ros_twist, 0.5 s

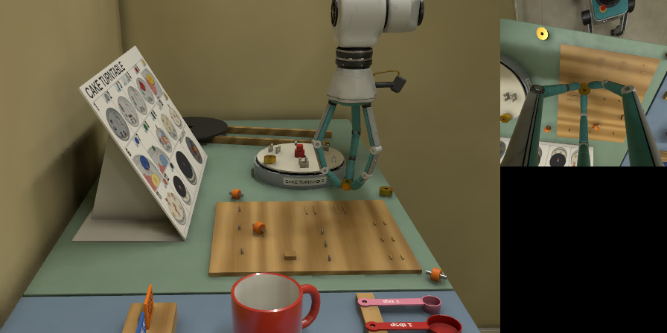R 390 -259 76, 1 1 -100, 69 72 1, 20, tips 0 -15 199, 15 9 199, -14 9 199. Base. Camera 910 558 459, -36 -87 -35, -92 38 -1

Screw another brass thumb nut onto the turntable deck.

twist: {linear: {x: -0.041, y: -0.218, z: 0.014}, angular: {x: -0.01, y: 0.00, z: 1.67}}
gripper: {position: 0.005}
thumb: {thumb_x: 0.000, thumb_y: 0.000, thumb_z: 0.000}
index: {index_x: -0.002, index_y: -0.002, index_z: 0.000}
middle: {middle_x: 0.003, middle_y: -0.002, middle_z: -0.002}
cmd_vel: {linear: {x: 0.000, y: 0.000}, angular: {z: 0.000}}
